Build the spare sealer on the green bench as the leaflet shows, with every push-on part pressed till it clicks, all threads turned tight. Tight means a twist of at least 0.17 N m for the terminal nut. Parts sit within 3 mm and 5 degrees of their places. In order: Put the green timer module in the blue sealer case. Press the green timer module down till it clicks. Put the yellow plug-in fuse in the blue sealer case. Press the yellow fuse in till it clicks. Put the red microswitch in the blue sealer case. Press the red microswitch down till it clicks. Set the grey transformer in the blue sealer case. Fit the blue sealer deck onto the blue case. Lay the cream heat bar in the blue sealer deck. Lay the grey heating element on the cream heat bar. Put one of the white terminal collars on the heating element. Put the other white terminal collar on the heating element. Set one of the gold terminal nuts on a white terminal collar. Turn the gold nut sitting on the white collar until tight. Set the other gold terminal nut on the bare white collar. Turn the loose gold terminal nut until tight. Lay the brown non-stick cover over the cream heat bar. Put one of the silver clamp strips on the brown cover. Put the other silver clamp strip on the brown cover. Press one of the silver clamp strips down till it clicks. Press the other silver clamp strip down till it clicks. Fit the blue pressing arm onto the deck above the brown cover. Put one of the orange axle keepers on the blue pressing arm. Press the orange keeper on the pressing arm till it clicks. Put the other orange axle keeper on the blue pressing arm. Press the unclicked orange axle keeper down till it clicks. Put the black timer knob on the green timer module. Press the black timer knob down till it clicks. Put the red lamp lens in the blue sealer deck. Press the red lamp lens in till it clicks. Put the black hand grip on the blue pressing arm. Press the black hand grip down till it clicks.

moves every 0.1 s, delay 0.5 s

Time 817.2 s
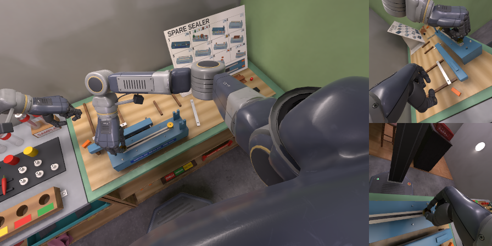C560 R441643307501600501485501401000t515535624i516558625m506544575r490540566l479539559e513587333 L391637329500600500413500450008t517470606i518437607m507457574r490460566l479461559e380581244 E470560

R501504502500522501500
Rt500498500
Ri499502500
R501500500500500500500
hold
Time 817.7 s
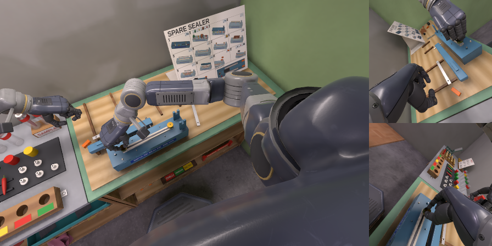C560 R440643307500600500410500456000t515536625i516559626m506544575r490540566l479539559e538596332 L391637329500600500413500450008t517470606i518437607m507457574r490460566l479461559e380581245 E470560

hold
hold
hold
R500500499500499500500t499500500
R500502500500491500500
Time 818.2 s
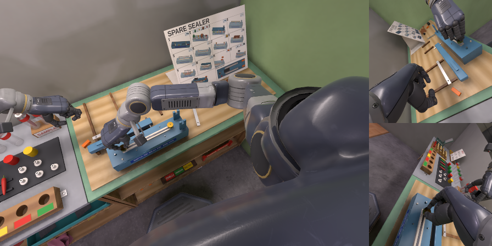C560 R441643307500600500406500466001t516535625i516559626m506544575r490540566l479539559e541597331 L391637329500600500413500450008t517470606i518437607m507457574r490460566l479461559e380581244 E470560

R500504501499487500500i499501500
R501504501499506499500
R501505500500530499500
R501505500500542499500t500501499
R502504500500546500500
R501504500500549500500
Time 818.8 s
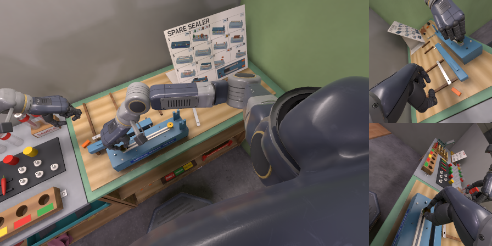C560 R440643307499600501408500460001t515535625i516559626m506544575r490540566l479539559e540597332 L391637329500600500413500450008t517470606i518437607m507457574r490460566l479461559e380581244 E470560

R501504500500553499500
R501504500500557499500t501500500e465526472
R502504500500559500500i499502501e456517475
R502504500500558500500t501500501e451509477
R502504500500551500500e455503481
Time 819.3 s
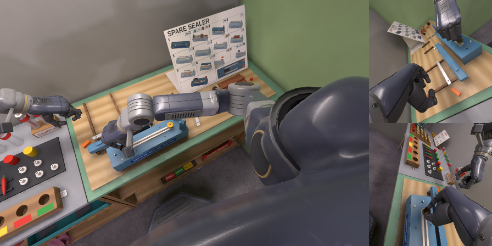C560 R440643307500600500400500508001t514535624i516558625m506544575r490540566l479539559e541604327 L391637329500600500413500450008t517470606i518437607m507457574r490460566l479461559e380581244 E470560

R503504499500540500500i499503501
R503504499500524500500
Rt501499500i499503501
R502504500499502499500
Rt501498500i499503501
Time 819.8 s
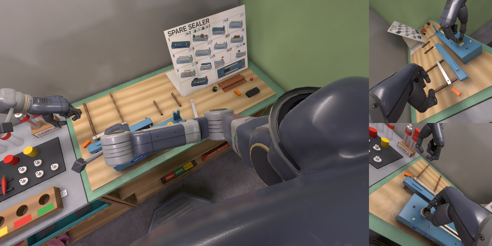C560 R440643308500600500456500590000t515536624i516557625m506544575r490540566l479539559e522615313 L391637329500600500413500450008t517470606i518437607m507457574r490460566l479461559e380581245 E470560

hold
R502503499i499504501
R502500499
R501496500499499500500
R501495501499487501500t499500500
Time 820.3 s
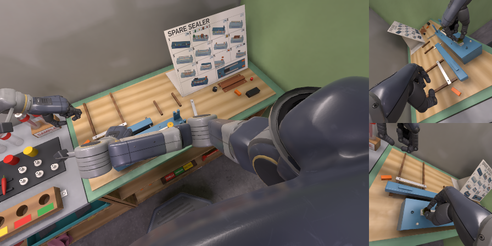C560 R440643307500600501492499600000t515536624i516558626m506544575r490540566l479539559e512615308 L391637329500600500413500450008t517470606i518437607m507457574r490460566l479461559e380581245 E470560

R501496501500473501500i500500499e524500512
R502498500500459500500i500498499e537499517
R501499499500448500500
R501500499499443500500i500499500e549491521
R501499499499443500500
R501499499499445501500e533475527
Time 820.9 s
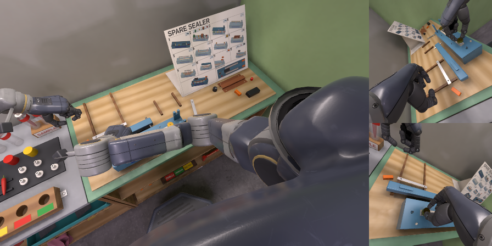C560 R440642307500600500484500599002t516535624i515561626m506544575r490540566l479539559e514615309 L391637329500600500413500450008t517470606i518437607m507457574r490460566l479461559e380581244 E470560

R501499499499448501500
R501499500499451501500
R500499500499453501500
R500498500499454501500
R500498500499453501500
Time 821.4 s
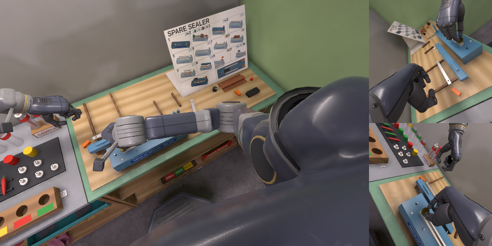C560 R440642307501600500411501545001t515535624i516559626m506544575r490540566l479539559e535611320 L391637329500600500413500450008t517470606i518437607m507457574r490460566l479461559e380581244 E470560

R500499500500452500500
R500499499500449500500
R500499499499445501500e449482501
R500499499499443501500
R501499499500442501500
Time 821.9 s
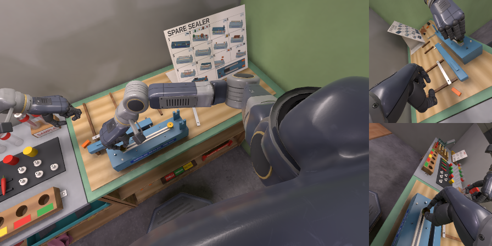C560 R440642307501600500410501455001t515535624i516559626m506544575r490540566l479539559e538596332 L391637329500600500413500450008t517470606i518437607m507457574r490460566l479461559e380581244 E470560

R501499499500442500500e442479483
R501499499501442500500
R502499500501442500500e453479477
R502500500501443500500
R502501500500450500500
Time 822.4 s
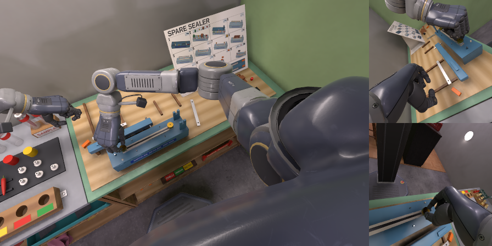C560 R440642307500600500488500401001t515535624i516559626m506544575r490540566l479539559e515588333 L391637329500600500413500450008t517470606i518437607m507457574r490460566l479461559e380581244 E470560

R502502500500459500500e482491487
R502504500500474500500
R502506500
R502506500501509500500
R501503500501525500500
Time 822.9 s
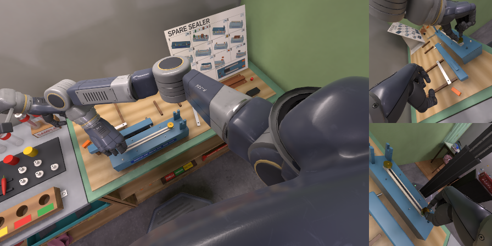C560 R440642307500600500583500444001t515535624i516559626m506544575r490540566l479539559e490577323 L391637329500600500413500450008t517470606i518437607m507457574r490460566l479461559e380581244 E470560

R501504500500540501500e514510510
R501504500500551501500e524513517
R501504500500557501500e536517522
R501504500500559501500e546520523
R501504500500560501500e553523520
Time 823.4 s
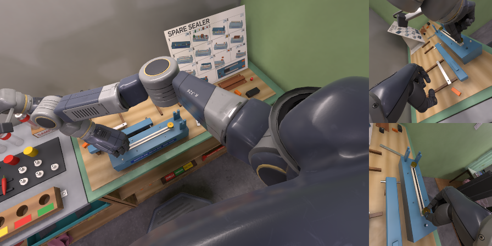C560 R441643307501600500597499476001t515535624i516558625m506544575r490540566l479539559e485576320 L391637329500600500413500450008t517470606i518437607m507457574r490460566l479461559e380581244 E470560

R501504500500560500500t501500500e557524515
R501504501500560500500t501500501e559523510
R501504501500559501500e558523504
R501504501500556501500e552520498
R501504501500553500500e543515495
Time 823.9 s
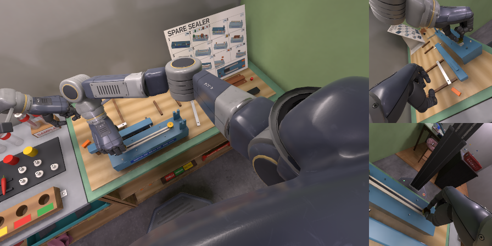C560 R440643307500600500540500409001t514535624i516558625m506544575r490540566l479539559e501582329 L391637329500600500413500450008t517470606i518437607m507457574r490460566l479461559e380581244 E470560

R501504501500550500500t501499500i500501501e534512494
R502505501500548500500
R502505501500546500500
R502505500500546500500
R501505500499548500500
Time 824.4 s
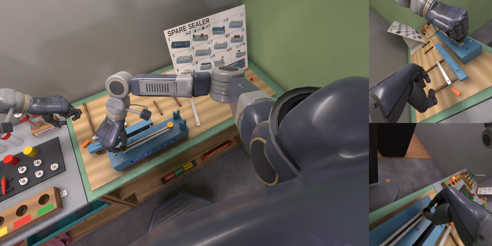C560 R440643307500600500439500421000t515536625i516558625m506544575r490540566l479539559e530593334 L391637329500600500413500450008t517470606i518437607m507457574r490460566l479461559e380581244 E470560

R501505500499551500500i499502500
R502505500500555499500t500499500
R502504500500558499500e461524472
R502504500500559500500t500498500e453514476
R502504500500556500500e452506479
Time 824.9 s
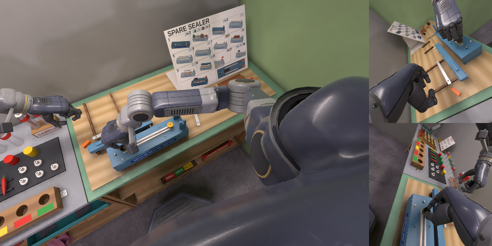C560 R440643307500600501400500497000t515536625i516558626m506544575r490540566l479539559e541602328 L391637329500600500413500450008t517470606i518437607m507457574r490460566l479461559e380581245 E470560

R502504499500547500500e458501482
R502504499500534500500
R503504499500517500500
R503504499499506500500
hold
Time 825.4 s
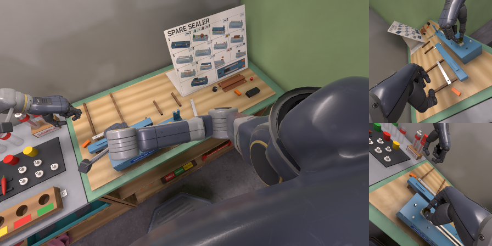C560 R440643308500600500445500583000t515535624i516558625m506544575r490540566l479539559e525615314 L391637329500600500413500450008t517470606i518437607m507457574r490460566l479461559e380581245 E470560

hold
hold
R501499499
R501496499499498499500i499503501
R501495500500486500500
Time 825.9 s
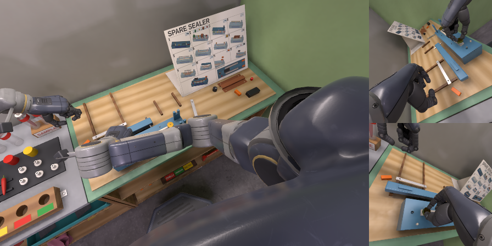C560 R440643308499600501492499600001t515535624i516558625m506544575r490540566l479539559e512615308 L391637329500600500413500450008t517470606i518437607m507457574r490460566l479461559e380581244 E470560

R501496501500471501500t500501500i500499500
R501498500499457501500e539499517
R501499499499447500500
R501499499500443500500e548489522
R501499499500443501500
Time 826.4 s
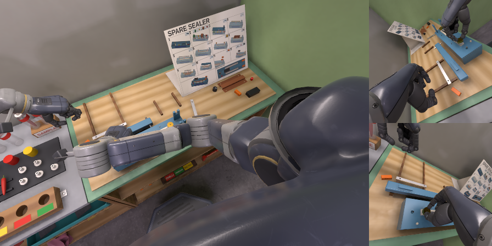C560 R440643307500600500491500600002t515534624i516560626m506544575r490540566l479539559e512615308 L391637329500600500413500450008t517470606i518437607m507457574r490460566l479461559e380581244 E470560

R501499500500446501500
R501499500499449501500
R501499500499451500500
R501499500499453500500
R500499500499454501500
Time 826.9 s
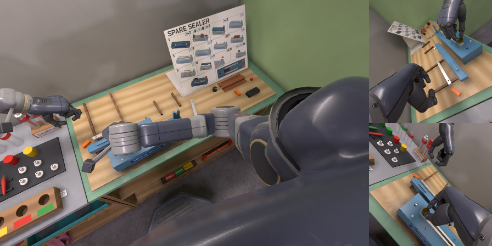C560 R440642307501600500421501561001t515535624i516559626m506544575r490540566l479539559e532613317 L391637329500600500413500450008t517470606i518437607m507457574r490460566l479461559e380581244 E470560

R499498500499453501500
R500498500499452501500
R500499499500448500500
R501500499500444500500e448480502
R501499498500442500500
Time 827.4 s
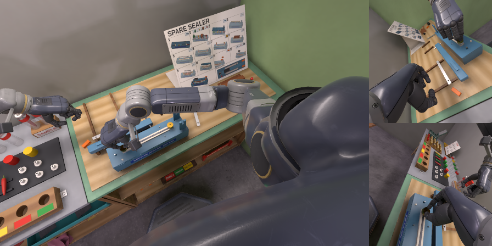C560 R440642307501600501405501470001t515535624i516559626m506544575r490540566l479539559e540599330 L391637329500600500413500450008t517470606i518437607m507457574r490460566l479461559e380581244 E470560

R500499499500442501500
R501499499500443500500e443478484
R502499499500443500500
R501499500500442500500
R501500500500443500500e463481477
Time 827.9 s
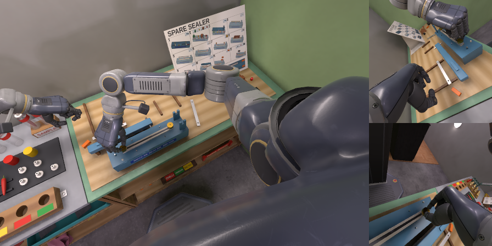C560 R440642307501600500469500405001t515535624i516559626m506544575r490540566l479539559e521590333 L391637329500600500413500450008t517470606i518437607m507457574r490460566l479461559e380581244 E470560

R502501500501450500500
R502502501501460500500
R502504500500476500500
R502506500
R502506500500510500500
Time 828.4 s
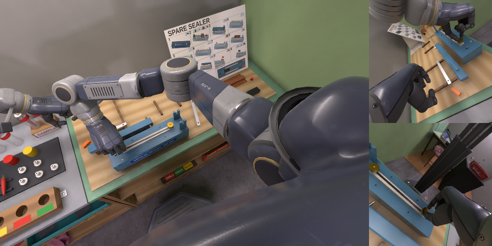C560 R440642307500600500570500429001t515535624i516559626m506544575r490540566l479539559e493579325 L391637329500600500413500450008t517470606i518437607m507457574r490460566l479461559e380581244 E470560

R501504499500527500500
R501504499500542501500e515509511
R501504500500552501500i500501500e526512518
R501504500500557501500e537518522
R501504500500559500500e546521522
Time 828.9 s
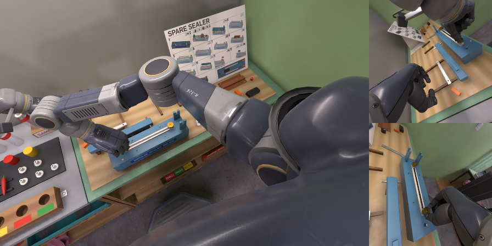C560 R441643307500600500598500481001t515535624i516558626m506544575r490540566l479539559e485576319 L391637329500600500413500450008t517470606i518437607m507457574r490460566l479461559e380581244 E470560

R501504500500560500500e553523519
R501504500500560500500e558524515
R501504500500560501500i499502500e560524509
R501504501500559501500e558522503
R501504501500556500500e551519498
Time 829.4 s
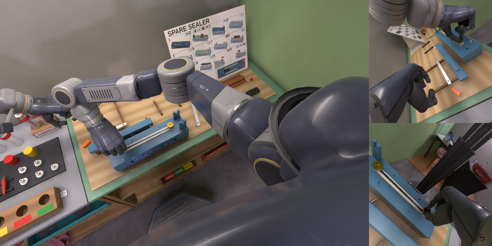C560 R440643307500600500557500418000t515535624i516558625m506544575r490540566l479539559e496581327 L391637329500600500413500450008t517470606i518437607m507457574r490460566l479461559e380581244 E470560

R501504500500552500500e542516495
R501504500500549500500e534513493
R502504500499547500500i499502501
R502504500499546500500
R501504500500547500500
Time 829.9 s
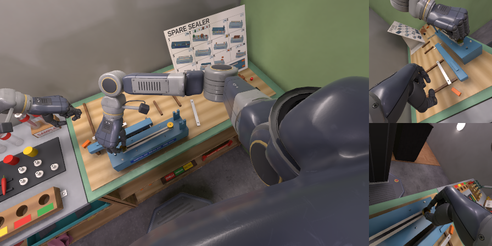C560 R440644307500600501453501411000t515535624i516558625m506544575r490540566l479539559e525592334 L391637329500600500413500450008t517470606i518437607m507457574r490460566l479461559e380581244 E470560

R501504500500548500500
R501504499500551500500i499502501
R501504499500555500500
R501504500500558500500e460523472
R501504500500559500500e452512477
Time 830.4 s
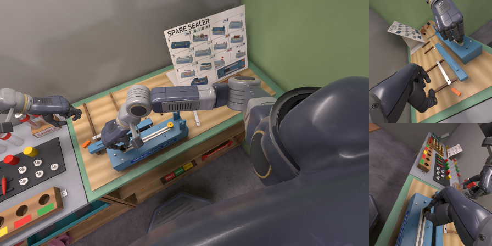C560 R440644307500600500402500482000t515536624i516558625m506544575r490540566l479539559e541600330 L391637329500600500413500450008t517470606i518437607m507457574r490460566l479461559e380581244 E470560

R502504499500555500500i499503501e452505480
R502504499500546500500e459501483
R502504499499532500500t501499501e472499488
R502504499499516500500
Ri499503501
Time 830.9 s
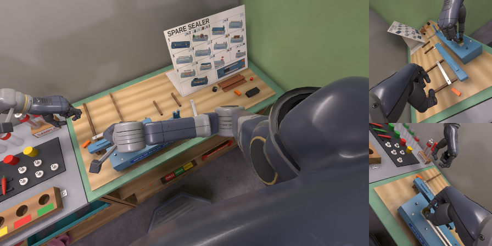C560 R440644308500600500429500571000t515535624i516558625m506544575r490540566l479539559e530615315 L391637329500600500413500450008t517470606i518437607m507457574r490460566l479461559e380581245 E470560

hold
hold
R501500500i499504501
R501496500500498500500
R501495501500486500500t500498500
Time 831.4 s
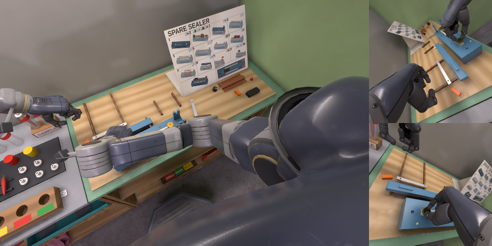C560 R440643307500600500492500600000t515536625i516558626m506544575r490540566l479539559e512615308 L391637329500600500413500450008t517470606i518437607m507457574r490460566l479461559e380581245 E470560

R501496500500472500500t499500499i500499499
R501498500499458500500i500497499e539501515
R501499499499447500500e548496519
R501499499500443501500i500499500e549490522
R501499499500443501500
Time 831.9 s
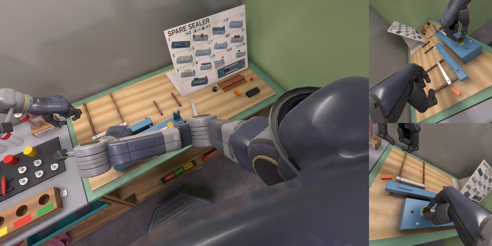C560 R440643307500600500491500600002t516535625i515561627m506544575r490540566l479539559e512615308 L391637329500600500413500450008t517470606i518437607m507457574r490460566l479461559e380581244 E470560

R501500499499445500500
R501499500499448500500
R501499501499451501500
R501499500499453501500
R500498500499454501500
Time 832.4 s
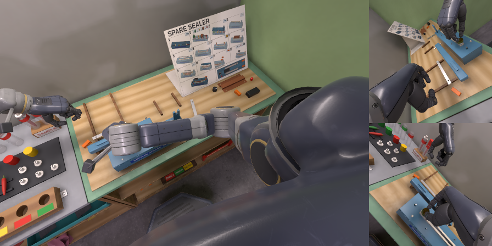C560 R440642307501600500421500561001t515535624i516559626m506544575r490540566l479539559e532614317 L391637329500600500413500450008t517470606i518437607m507457574r490460566l479461559e380581244 E470560

R500498500499452501500
R500499500499450500500
R500499499500447500500
R500499498500444500500e448480501
R501499498499442500500
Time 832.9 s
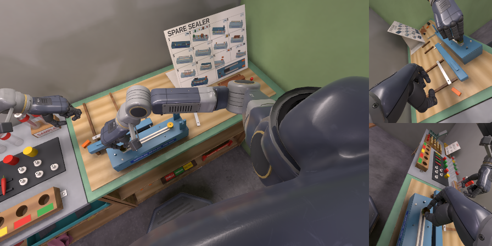C560 R440642307501600501405501469001t515535624i516559626m506544575r490540566l479539559e540599330 L391637329500600500413500450008t517470606i518437607m507457574r490460566l479461559e380581244 E470560

R501499499500442501500e442477490
R501499500500443501500
R502499500500443500500
R502500499500442500500e453482476
R502500500501443500500
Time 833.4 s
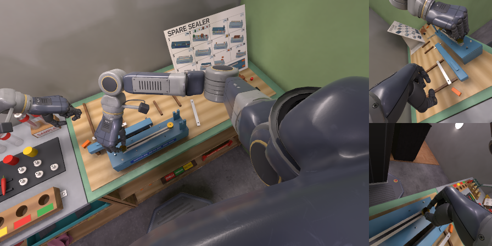C560 R440642307501600500471501404001t515535624i516559626m506544575r490540566l479539559e520590333 L391637329500600500413500450008t517470606i518437607m507457574r490460566l479461559e380581244 E470560

R501500501501451500500
R502502500500462500500e482491488
R502505500500478500500
R502507500
R502505500500512500500
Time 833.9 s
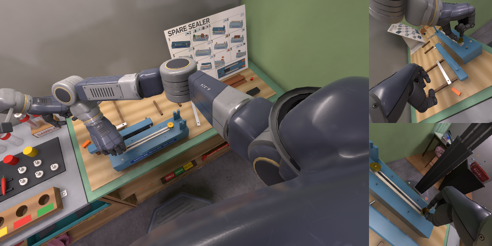C560 R440642307500600499572500430001t515535624i516559626m506544575r490540566l479539559e493579325 L391637329500600500413500450008t517470606i518437607m507457574r490460566l479461559e380581244 E470560

R501503500500528500500
R501504499500543501500e516510512
R501504499501554501500
R501504500500558501500t501500501i500501500
R501504500500559501500e546521522
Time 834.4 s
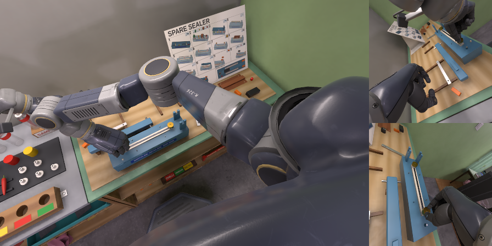C560 R441644307500600500598500481001t515535624i516558626m506544575r490540566l479539559e485576319 L391637329500600500413500450008t517470606i518437607m507457574r490460566l479461559e380581244 E470560

R501504500500559500500e553521519
R501504500500560500500t501500500e557523514
R501504501500560501500e560524508
R501504501500559501500e557523502
R501504501500556500500e550520497
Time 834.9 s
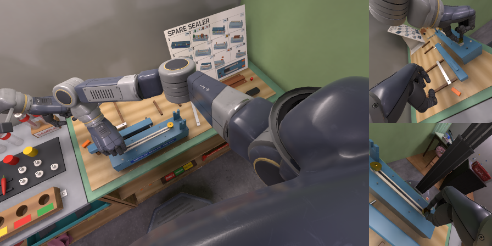C560 R440643307500600500555500417001t514535624i516558625m506544575r490540566l479539559e497582327 L391637329500600500413500450008t517470606i518437607m507457574r490460566l479461559e380581244 E470560

R501504501499552500500e541516494
R501504501499549501500e533513493
R502504500500547500500e524514490
R502504500500546500500t501499500e514520485
R501504500500547500500i499501500
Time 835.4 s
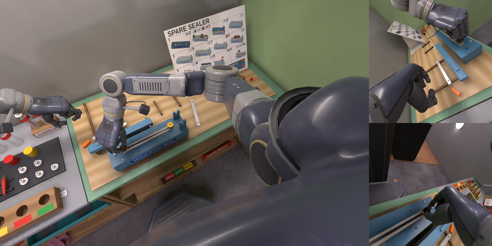C560 R440644307500600501452501412000t515536625i516558625m506544575r490540566l479539559e526592333 L391637329500600500413500450008t517470606i518437607m507457574r490460566l479461559e380581244 E470560

R501504500500548500500
R501504500500551500500
R501504500499556500500i499501501e471529470
R502504500499559500500e459521473
R502504499500559500500e451512476
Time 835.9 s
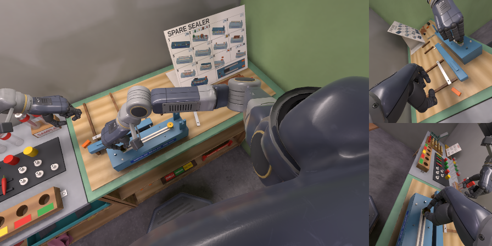C560 R440644307500600500401500484000t515536624i516558625m506544575r490540566l479539559e541600329 L391637329500600500413500450008t517470606i518437607m507457574r490460566l479461559e380581244 E470560

R502504499500554499500e452504479
R502504499500545500500i499502500e460500483
R502504498500530500500
R503504498499514500500
R503503499t500499500
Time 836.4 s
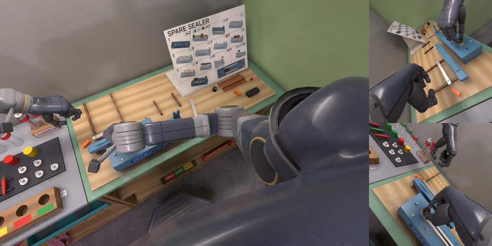C560 R440644308499600500431500573001t515535624i516558625m506544575r490540566l479539559e529615315 L391637329500600500413500450008t517470606i518437607m507457574r490460566l479461559e380581245 E470560

Ri499502501
hold
R502501499
R501497500
R501495501500493500500
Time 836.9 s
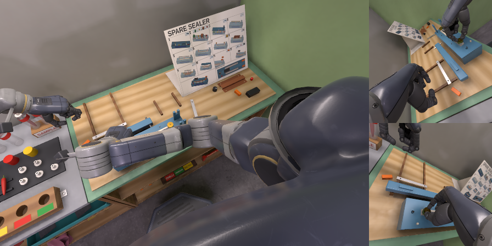C560 R440644307500600501491499600001t516536624i516559625m506544575r490540566l479539559e512616308 L391637329500600500413500450008t517470606i518437607m507457574r490460566l479461559e380581244 E470560

R501496501500479500500i500499499
R501498500499464500500t499500500e532501514
R501499500499452500500
R501499499500445501500e549494520
R501499499500442501500
R502499499500444501500
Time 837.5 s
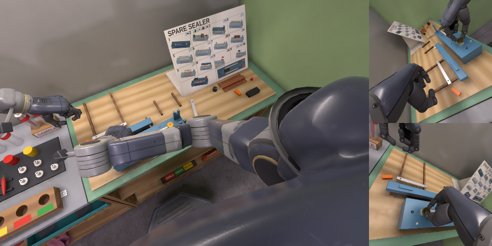C560 R440642307500600500488500599002t516535624i515560626m506544575r490540566l479539559e513615308 L391637329500600500413500450008t517470606i518437607m507457574r490460566l479461559e380581244 E470560

R501499499499447501500e525471528
R501499500499450500500
R501499501499452500500
R500499500499454501500
R499498499499453501500
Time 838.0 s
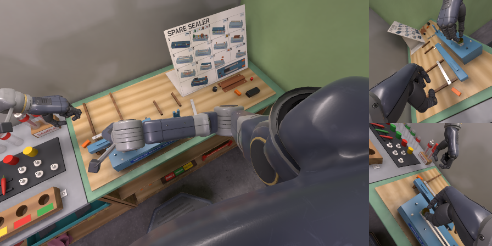C560 R440642307501600500415501552001t515535624i516559625m506544575r490540566l479539559e534613317 L391637329500600500413500450008t517470606i518437607m507457574r490460566l479461559e380581244 E470560

R500498499499451500500
R500498499499448500500
R500499499500445501500
R501499499500443501500
R501499499500442500500e442477493
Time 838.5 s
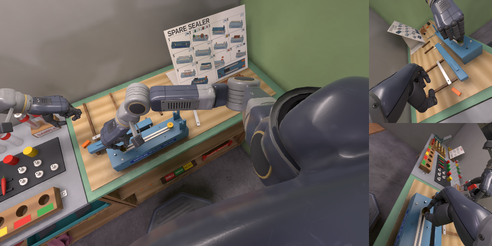C560 R440643307501600500408501462001t515535624i516559625m506544575r490540566l479539559e539598331 L391637329500600500413500450008t517470606i518437607m507457574r490460566l479461559e380581244 E470560

R501499499500442500500
R501499500500443500500e445477481
R502500499500443500500
R501500500500442500500
R502500500500446500500e468485480
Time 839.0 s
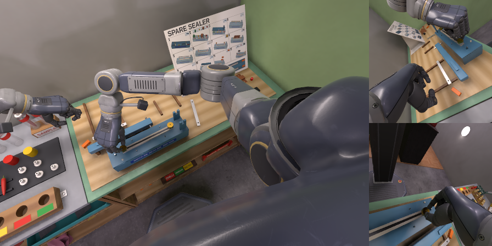C560 R440642307500600500482500402001t515535624i516559625m506544575r490540566l479539559e517590333 L391637329500600500413500450008t517470606i518437607m507457574r490460566l479461559e380581244 E470560

R502501500501456500500
R502503500501470500500
R502506500500486500500
R502506500500503500500
R501503500500520500500
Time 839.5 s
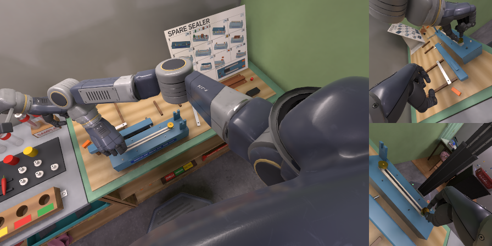C560 R440642307500600499579500439001t515535624i516559625m506544575r490540566l479539559e491579323 L391637329500600500413500450008t517470606i518437607m507457574r490460566l479461559e380581244 E470560

R501503500500535501500t501501500e511508508
R502503500500548501500
R501503499500556501500e533516520
R501504500500559500500i500501501
R501504500500560500500e550521521
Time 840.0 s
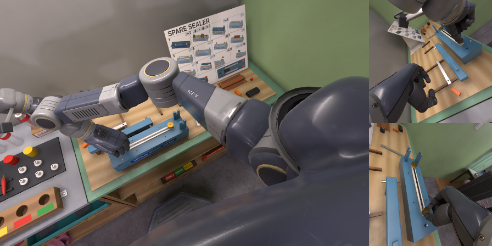C560 R441644307501600500598499478001t514535624i516558625m506544575r490540566l479539559e485576319 L391637329500600500413500450008t517470606i518437607m507457574r490460566l479461559e380581244 E470560

R501504500500560500500e556522518
R501504500500560501500t501500501e559524512
R501504501500559501500e560524505
R502504501500557500500e554521499
R502504501500554500500i499502501e546518495
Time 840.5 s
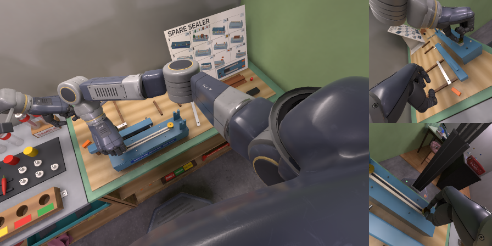C560 R440644307500600500546500411000t515535624i516558625m506544575r490540566l479539559e499583328 L391637329500600500413500450008t517470606i518437607m507457574r490460566l479461559e380581244 E470560

R501504500500551500500i499502501e537515493
R501504500500548500500e528514491
R502505500500546500500
R502505500499546500500t500498499i499503500
R501505500499548500500
